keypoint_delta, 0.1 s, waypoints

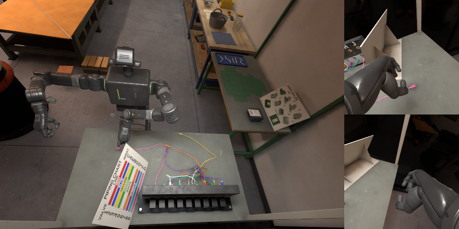R -537 894 429, 36 93 -6, -14 -1 -99, 15, tips 17 26 106, 17 68 108, 7 43 74, -10 40 66, -22 39 60. L -217 1051 470, -35 93 -3, -10 0 100, 14, tips 17 -26 107, 17 -68 108, 7 -44 74, -10 -40 66, -22 -39 59. Base. Camera 2057, 12 81 57, 99 -15 0

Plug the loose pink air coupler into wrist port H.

R498500502502501503500500494t500500500i500501500m500500499r500500499l500500500 L499584501501500496500500505t500500500i500500500m499500499r500500499l500500499 B500500500
